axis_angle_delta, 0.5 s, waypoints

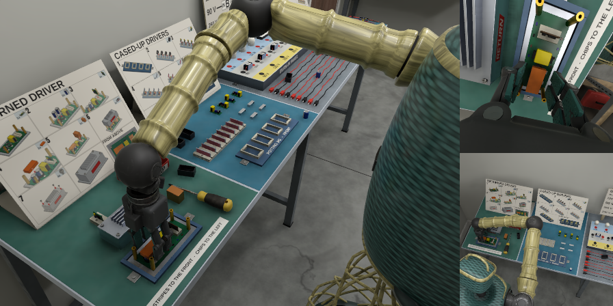R 588 279 51, 0 0 -100, -100 3 0, 49. Base. Camera 197 647 726, 37 -69 -62, -87 -49 3

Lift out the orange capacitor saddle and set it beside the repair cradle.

position: 0.0 0.0 -0.4; rotation: 0.92 -0.32 0.20 0.2; gripper: 1.9
base: 0.0 0.0 0.0
